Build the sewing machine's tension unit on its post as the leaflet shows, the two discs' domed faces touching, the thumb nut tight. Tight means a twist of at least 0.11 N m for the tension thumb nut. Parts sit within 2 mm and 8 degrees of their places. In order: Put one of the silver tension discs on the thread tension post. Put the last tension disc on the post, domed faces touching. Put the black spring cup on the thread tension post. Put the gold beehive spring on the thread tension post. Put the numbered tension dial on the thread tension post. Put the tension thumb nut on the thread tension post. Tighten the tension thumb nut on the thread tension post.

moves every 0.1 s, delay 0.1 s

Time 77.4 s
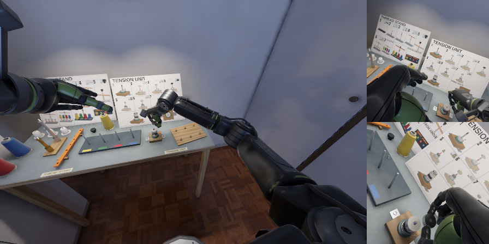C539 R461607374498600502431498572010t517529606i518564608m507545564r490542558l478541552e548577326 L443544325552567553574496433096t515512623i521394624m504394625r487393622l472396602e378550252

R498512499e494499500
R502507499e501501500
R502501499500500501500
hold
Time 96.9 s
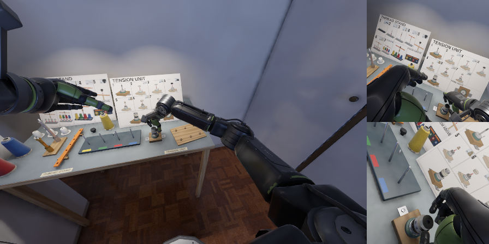C539 R460613374499600502422498563021t516522607i517572607m507544574r490540566l479539559e548579326 L443544325552567553574496433096t515512623i521394624m504394625r487393622l472396602e378550252

R500504499498496499500
R500500499
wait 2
Rt501505500i501495501
hold
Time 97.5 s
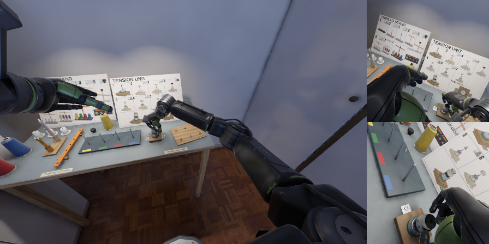C539 R460615374500600500420500560021t516522607i517572607m507544574r490540566l479539559e547579326 L443544325552567553574496433096t515512623i521394624m504394625r487393622l472396602e378550252

Ri501495500
Ri500495500
Rt500501500i500495500
Rt500497499i500499499
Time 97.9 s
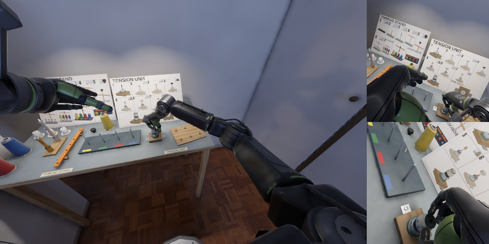C539 R460615374500600500420500560014t517526607i517566609m507544574r490540566l479539559e547579326 L443544325552567553574496433096t515512623i521394624m504394625r487393622l472396602e378550252

Rt500502498i501495497m500500499r500500498l500500499
Rt501509496i502490494m500500497r500500497l501501498
Rt501515495i503484492r500500497l501500497
Rt501514495i503484492m500500497r500500497l501501497
Rt501515494i503483491m500500497r500500497
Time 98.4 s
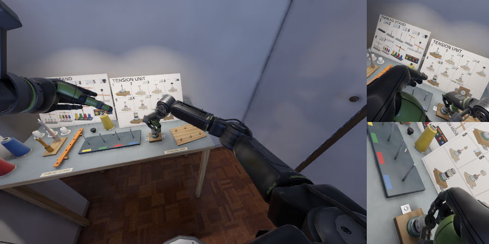C539 R460615374500600500420500560011t518528605i518565608m507544571r490540563l479539556e547579326 L443544325552567553574496433096t515512623i521394624m504394625r487393622l472396602e378550252

Rt501515494i503482491m500500497r500500497l500500498
Rm500500497r500500497l500500498
Rm500500497l500500498
Ri504482490m500500497r500501497l500501498
